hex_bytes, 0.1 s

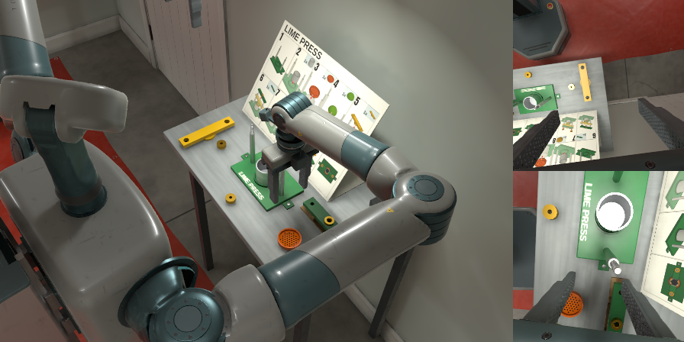R 71 994 798, 1 100 1, 85 -1 53, 75. L -185 692 1121, 0 100 0, -56 0 83, 128. Base. Camera 1078, -1 76 65, 100 1 0

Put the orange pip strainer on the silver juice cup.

72F76F84480080080061E800800800800800800000800800800
